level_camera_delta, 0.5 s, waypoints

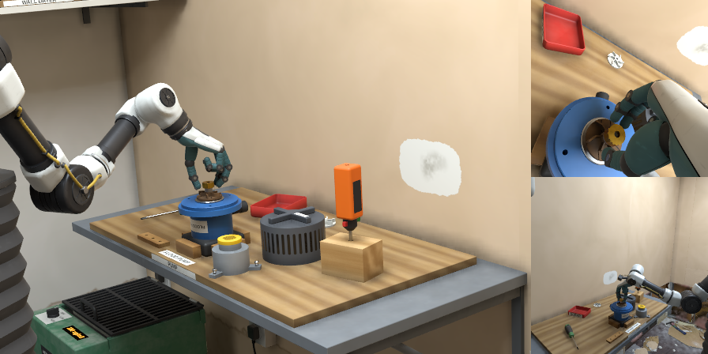R -164 466 1946, -1 100 1, 93 1 37, 32, tips 15 23 125, 24 70 125, 6 70 125, -10 40 66, -21 39 59. Base. Camera 640, -2 23 97, 100 7 0

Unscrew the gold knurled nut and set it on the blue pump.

R500500502499605500473t500509500i500492500m500492500l500500500 B500500500
